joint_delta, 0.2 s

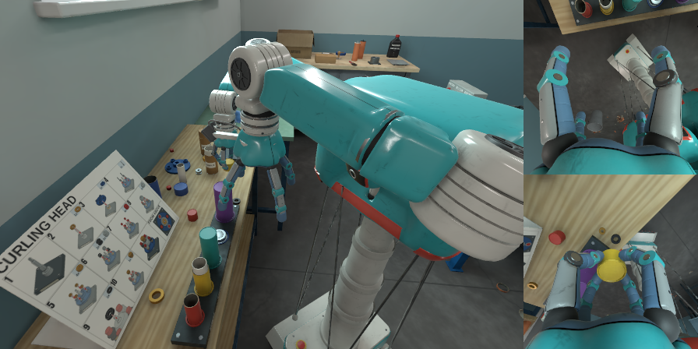R joints 40 101 -49 131 -87 73 85, 305 -413 169, 0 1 -100, -75 67 1, 33, tips 0 -22 123, 24 0 123, 0 25 123, -23 0 123. L joints 106 22 -66 78 -75 100 -10, 417 -24 356, 0 0 -100, -1 -100 0, 126, tips 0 73 123, 73 0 123, 0 -73 123, -73 0 123. Torso joints 528. Base. Camera 619 308 663, -44 -70 -57, -85 52 2

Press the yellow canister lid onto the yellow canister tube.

R608412479483509589507485t500516493i479500491m500478490r521500490 L502500501498501502499500 T498 B500500500
